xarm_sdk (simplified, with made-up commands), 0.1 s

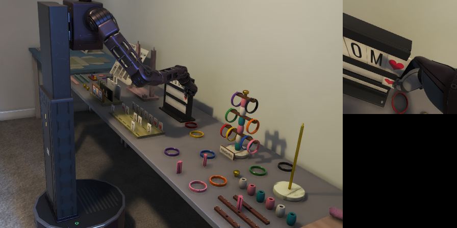R 580 -167 148, 4 35 -94, 99 -14 -1, 0, tips 13 28 105, 14 43 105, 6 37 55, -9 35 49, -18 34 44. Base. Camera -499 -1739 738, 49 80 -35, 86 -51 6
arm.set_servo_cartesian([580.4, -166.9, 147.9, -179.5, -20.7, 82.0])
arm.set_gripper_position(0)
arm.move_thumb(12.6, 27.9, 104.9)
arm.move_index(14.0, 43.2, 105.5)
arm.move_middle(5.6, 36.8, 55.3)
arm.move_ring(-8.5, 35.1, 48.5)
arm.move_little(-18.3, 34.2, 44.2)
base.move(0.0, 0.0, 0.0)

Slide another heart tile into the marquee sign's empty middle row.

arm.set_servo_cartesian([579.6, -168.4, 147.4, -179.5, -20.7, 82.0])
arm.set_gripper_position(141)
arm.move_thumb(12.6, 21.8, 104.0)
arm.move_index(12.0, 59.2, 105.5)
arm.move_middle(5.7, 36.9, 59.3)
arm.move_ring(-8.5, 34.1, 52.5)
arm.move_little(-18.3, 33.2, 47.2)
base.move(0.0, 0.1, 0.0)
